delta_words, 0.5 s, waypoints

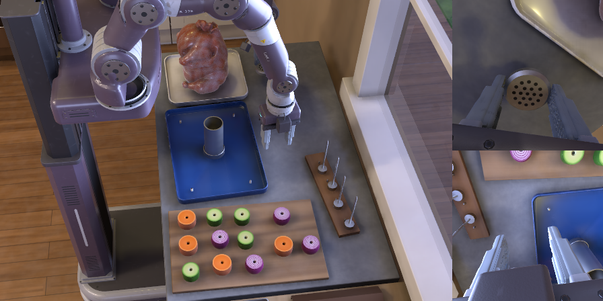R 132 1182 1051, 0 100 0, -97 0 -25, 52. L 125 1329 1508, 1 100 0, -53 1 85, 54. Base. Camera 2195, 0 76 65, 100 0 0

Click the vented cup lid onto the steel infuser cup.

R near 1 tipaway 0 L left 43 up 96 near 83 ccw 3 close 10 B500500500
